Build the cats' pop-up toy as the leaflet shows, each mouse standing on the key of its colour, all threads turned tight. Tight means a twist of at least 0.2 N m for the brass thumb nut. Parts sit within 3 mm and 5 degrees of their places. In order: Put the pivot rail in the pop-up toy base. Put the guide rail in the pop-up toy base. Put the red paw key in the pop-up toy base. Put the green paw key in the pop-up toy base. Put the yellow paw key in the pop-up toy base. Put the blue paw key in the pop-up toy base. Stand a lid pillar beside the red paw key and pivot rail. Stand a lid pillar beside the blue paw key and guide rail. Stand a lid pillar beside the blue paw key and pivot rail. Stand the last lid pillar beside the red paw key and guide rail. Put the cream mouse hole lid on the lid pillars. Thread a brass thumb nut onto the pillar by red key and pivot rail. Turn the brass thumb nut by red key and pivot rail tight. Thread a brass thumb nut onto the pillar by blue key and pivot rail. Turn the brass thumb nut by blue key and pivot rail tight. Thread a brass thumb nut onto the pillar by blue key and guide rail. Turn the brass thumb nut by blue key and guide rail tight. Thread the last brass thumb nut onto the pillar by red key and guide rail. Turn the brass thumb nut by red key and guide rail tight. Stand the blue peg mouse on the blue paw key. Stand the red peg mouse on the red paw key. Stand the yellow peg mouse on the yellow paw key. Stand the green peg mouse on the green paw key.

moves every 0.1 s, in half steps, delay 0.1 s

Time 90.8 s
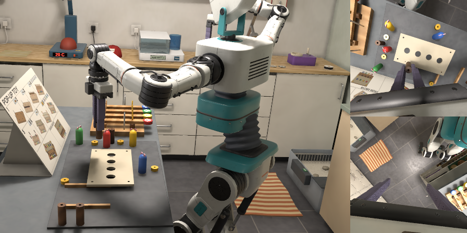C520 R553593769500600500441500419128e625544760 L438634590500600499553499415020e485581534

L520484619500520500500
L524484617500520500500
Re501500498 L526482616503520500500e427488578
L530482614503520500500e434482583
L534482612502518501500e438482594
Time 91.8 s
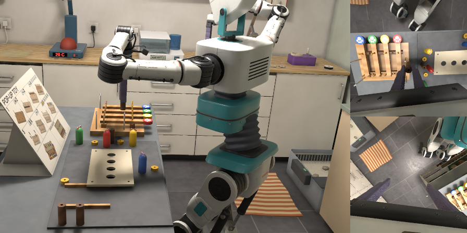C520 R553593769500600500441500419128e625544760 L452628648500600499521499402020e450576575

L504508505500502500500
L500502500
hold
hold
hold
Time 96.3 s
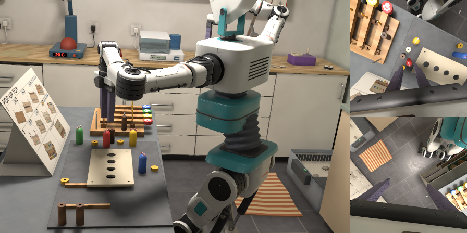C520 R553593769500600500441500419128e625544760 L440637613500600501567501426037e470581545

L470506376497450500500
L473506375499450502500e567506459
L477506376499450502500e561508466
L480506376498450499500e554504473
L481508374498450499500e549500479
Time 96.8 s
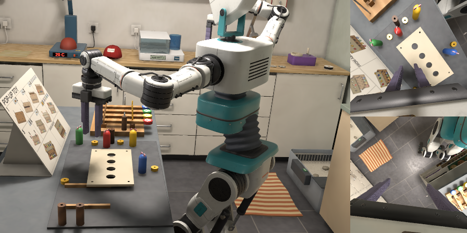C520 R553593769500600500441500419128e625545760 L432639579500600501594500466037e490582531

L485508372497450500500e545500481
L488506372499450502500e537502488
L491506374499450502500e527500491
L494508374497450500500e519500495
L495508372497452500500e510498497
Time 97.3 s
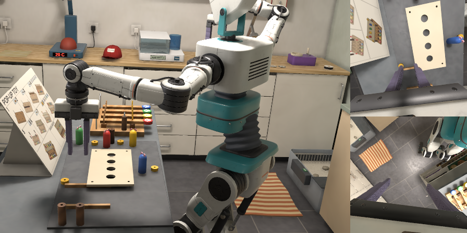C520 R553593769500600500441500419128e625544760 L428641543500600501599500514037e501582527

L497506374497452500500e503498500
L501506374497450500500e493498502
L504508374497450500500e484498505
L504506380497454500500e473498509
L505506392497460500500e462500513
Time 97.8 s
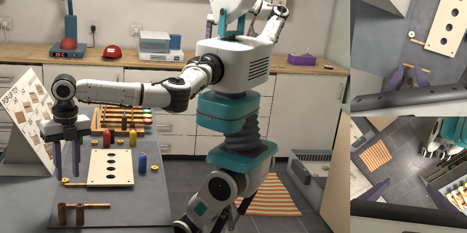C520 R553593769500600500441500419128e625544760 L428643508501600501581499558037e500581528

L504504417497468500500
L502502446497480500500
L499500472496490502500
L497500490
hold
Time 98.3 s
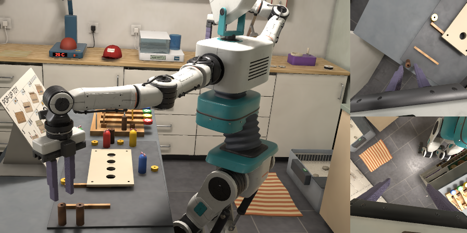C520 R553593769500600500441500419128e625544760 L430644488500600501563499577037e491581531

L497500500500500500500
hold
L499500502
hold
hold
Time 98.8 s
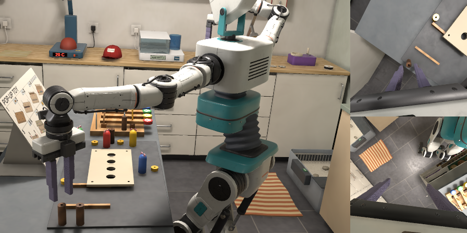C520 R553593769500600500441500419128e625544760 L430644488500600500563500578037e491581531

hold
L500512500
L502526501
L502542501
L500552500
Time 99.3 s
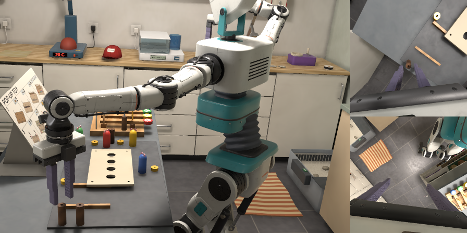C520 R553593769500600500441500419128e625544760 L430648488500600500563500578037e492582531

L498542499
L500526500
L500512500
hold
hold
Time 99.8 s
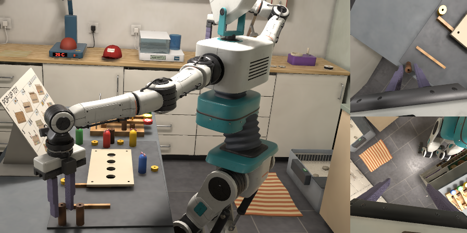C520 R553593769500600500441500419128e625544760 L430656488500600500563500578037e492584531

hold
L500500500500500500462
hold
hold
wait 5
L500496500
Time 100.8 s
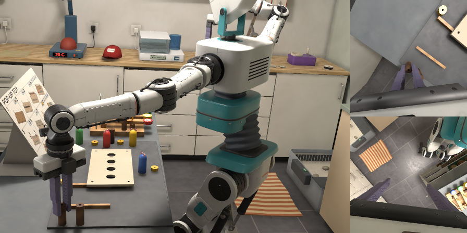C520 R553593769500600500441500419128e625544760 L430656488500600500563500577021e491584531

L500486500
L500472500
L500460500
L500458500
L500468500
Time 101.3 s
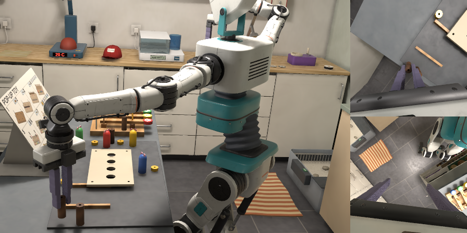C520 R553593769500600500441500419128e625544760 L430649488500600500563500577021e492582531

L502482501
hold
L500500500
hold
hold
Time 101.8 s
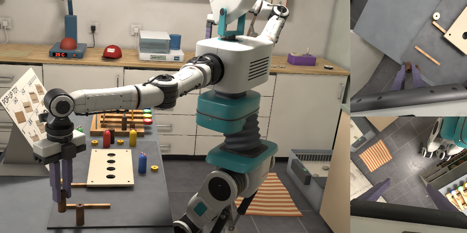C520 R553593769500600500441500419128e625544760 L430646488500600500563500578021e492581531

hold
B500500499
B500500492
B500500481
L500498500498500499500 B500500477
B500500486
L500500500
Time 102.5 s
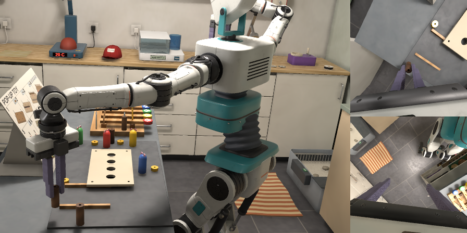C520 R559593770500600500438500422128e630544757 L423646495500600500567500574021e487581534

hold
hold
hold
L499498514
L500496533
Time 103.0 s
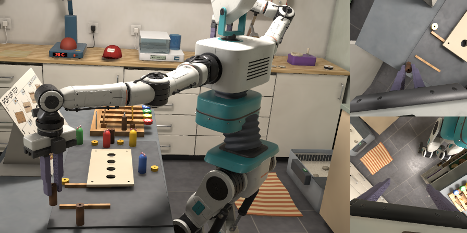C520 R560593770500600500437500422128e631544757 L422646496500600500567500574021e486581535

L499492560
L498488587502502501500
L498486607
L501484617503502500500e522502492
L500484621e505508496
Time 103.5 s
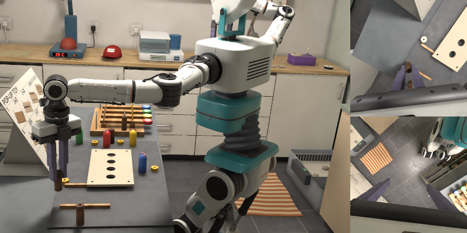C520 R560593770500600500437500422128e631544757 L421643515499600499568501573021e495580531

L499484623502502497500
L497484624
L499484623501502498500
L497484622
L496484623503502500500e461506515
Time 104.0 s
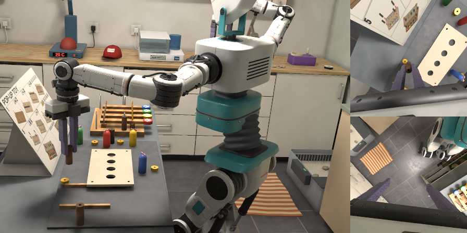C520 R560593770500600500437500422128e631544757 L421639548500600499569501572021e494580531

L496484623e450508522
L497484622
L500484621500502500500
L499484623500504500500
L497484622
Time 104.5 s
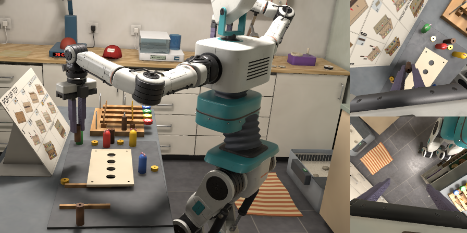C520 R560593770500600500437500422128e631544757 L421634582500600499570501571021e480580538

L497484622503502500500
L497484622
L498484620500502500500
L498484620500502500500
L497484622e443492587
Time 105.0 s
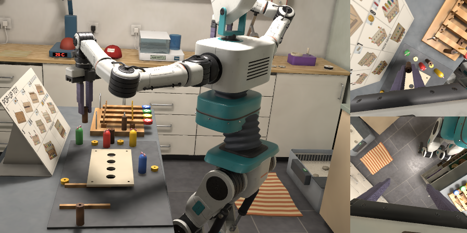C520 R560593770500600500437500422128e631544757 L420630616500600499572500570021e460581555

L497486622502502501500e449490589
L497486622e454490599
L497492622502502501500e462492602
L497496622e471492604
L499498623502504501500e478494610
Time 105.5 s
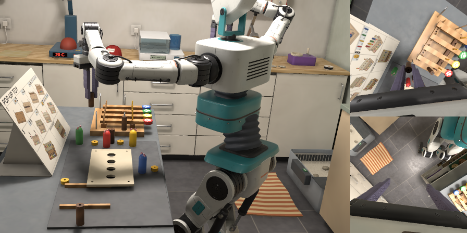C520 R560593770500600500437500422128e631544757 L420626650500600499573500569021e446579583

L499500623e488490610
L497500622502502501500
L497500622502502501500
L497500622
L496500620
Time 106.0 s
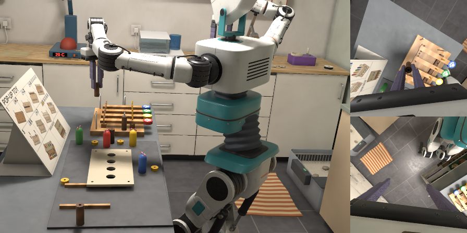C520 R560593770500600500437500422128e631545756 L420626683501600499574500567021e444576615

L497506606502502504500
L497514586
L494520556502502501500
L496520532
L496514512
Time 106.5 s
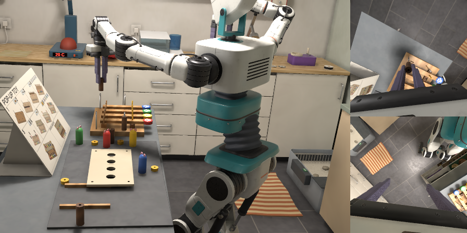C520 R560593770500600500437500422128e631545756 L420628709501600499575500566021e455574645

hold
L498500499502500501500
L500500500
hold
hold
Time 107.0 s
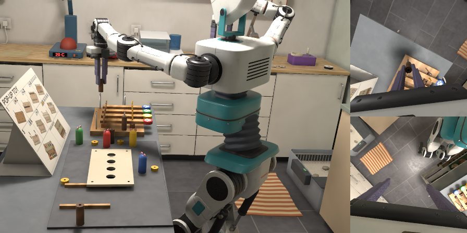C520 R560593770500600500437500422128e631545756 L419630711500600500575500566021e456574646

L498502499
L496506499
L494508498
L498508499
L498508499
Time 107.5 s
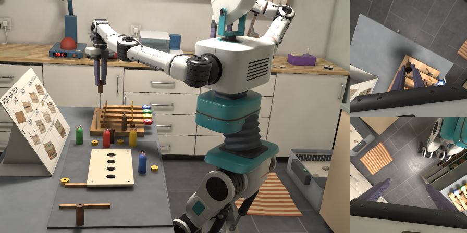C520 R560593770500600500437500422128e631545756 L419632711500600500575500566021e456575646

L500508500
L500508500
L500510500
hold
hold
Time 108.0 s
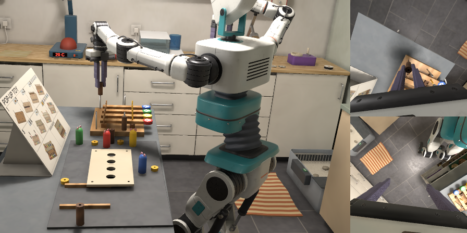C520 R560593770500600500437500422128e631545756 L419634711500600500575500566021e455576646

L500500500
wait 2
L500514500
L500528500
L500546500
L500558500
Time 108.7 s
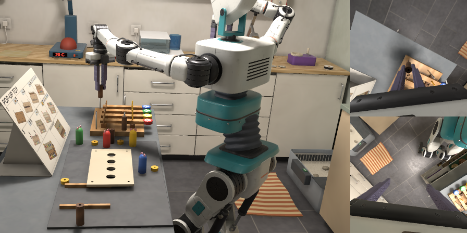C520 R560593770500600500437500422128e631545756 L419638711500600500575500566021e455578645

L500560500
L500550500
L500534500
L500520500
L500508500
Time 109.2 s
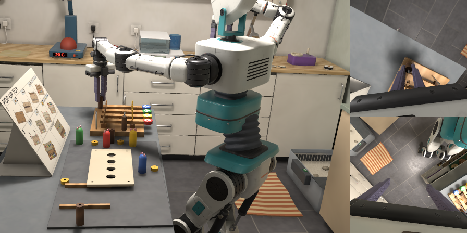C520 R560593770500600500437500422128e631545756 L419651711500600500575500566021e454585644

hold
hold
L500504500500500500517
hold
hold
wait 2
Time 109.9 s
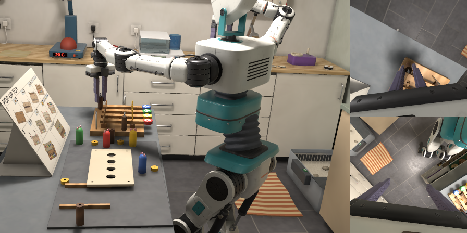C520 R560593770500600500437500422128e631545756 L419652711500600500575500566037e454585644

hold
L500492500
L500478500
L501458496498502499500
L503436490
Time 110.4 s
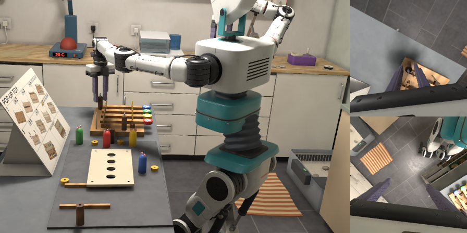C520 R560593770500600500437500422128e631545756 L419650711500600500575500566038e454585644

L508436476500506500500
L514452453500510500500
L522474426500514500500
L528494405500520500500
L533506392500522497500
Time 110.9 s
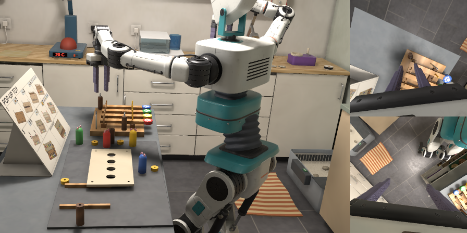C520 R560593770500600500437500422128e631545757 L422636700499600500580501560038e448579630

L536508384498524496500
L538510383498524496500
L538512383500524497500
L535510383498524499500
L535510383497526498500
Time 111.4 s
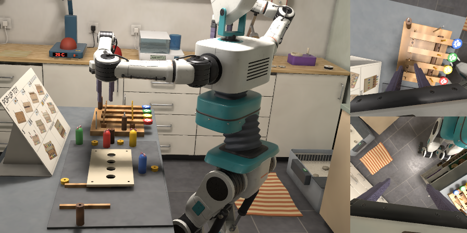C520 R560593770500600500437500422128e631545757 L431638669499600501591501541038e444583595

L538510383498526496500
L538510383498524496500
L534512390498522499500
L531514405498520499500
L523516427498516496500
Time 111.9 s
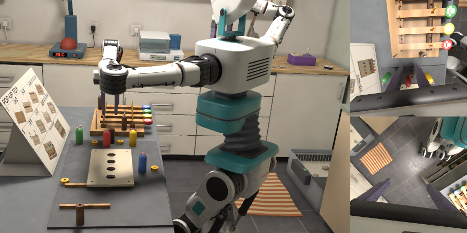C520 R560593770500600500437500422128e631545757 L440641638499600501598501519038e454583564

L514516453498510496500
L507512475498506499500
hold
hold
L500500500
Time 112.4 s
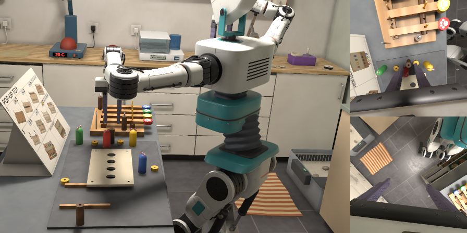C520 R560593770500600500437500422128e631545757 L444644626500600500600500510038e462583553

hold
hold
L500512500
L500526500
L501544498
L500552497
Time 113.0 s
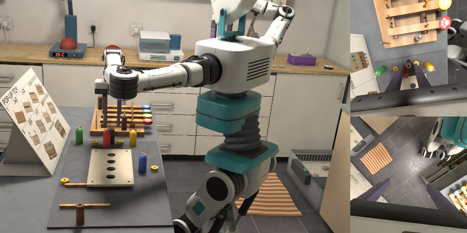C520 R560593770500600500437500422128e631545756 L444647626500600500600500510038e462583553

L500544500
L500528500
L500512500
hold
L500500500
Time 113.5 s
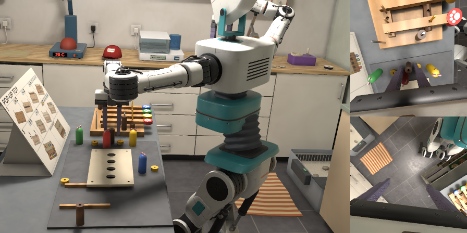C520 R560593770500600500437500422128e631545756 L444656626500600500600500510038e462585553

hold
L500500500500500500462
hold
hold
hold
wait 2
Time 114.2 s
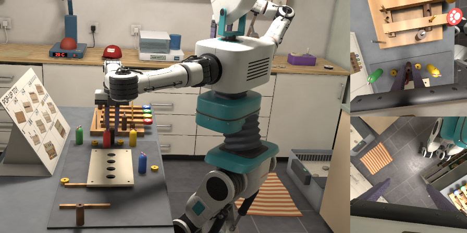C520 R560593770500600500437500422128e631545756 L444656626500600500600500510021e462585553

L500498500
L500486500
L499470502
L499446507
L501426516
L501428538500502500500e467488536
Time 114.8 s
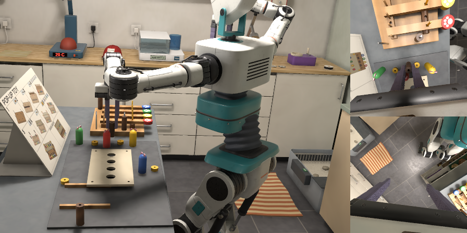C520 R560593770500600500437500422128e631545756 L444647627500600500600500510021e462584553

L501442564500504500500e452488562
L502450590500506500500
L504456606500506500500
L504464616500506500500
L504474619500506500500
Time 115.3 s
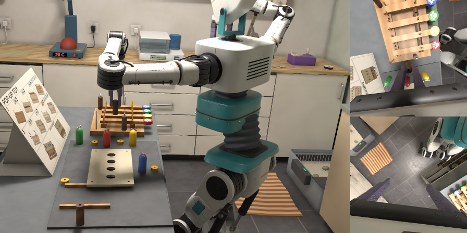C520 R560593770500600500437500422128e631544757 L445632649500600500600500505021e450581573

L503484621502506501500
L504490622502506501500
L504492622502508501500e495482618
L501492622503508502500e505482618
L501490622503506502500e516484613
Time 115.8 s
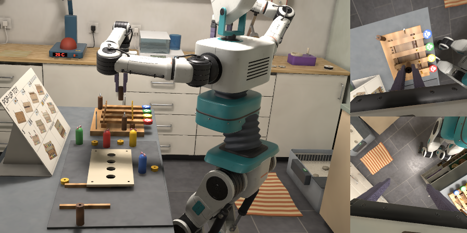C520 R560593770500600500437500422128e631544757 L446628683501600499600499499021e443578607

L501492620503506502500e525486615
L501500607503506502500
L501510587503506502500
L499520557
L497520530
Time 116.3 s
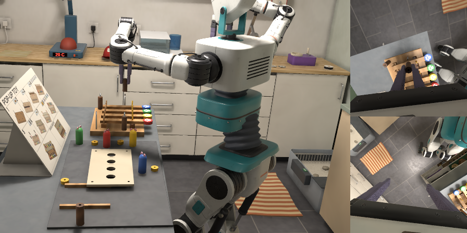C520 R560593770500600500437500422128e631544757 L447628711500600499600500493021e450575636

L496514512
hold
hold
L500500500
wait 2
L500502500
L501508498
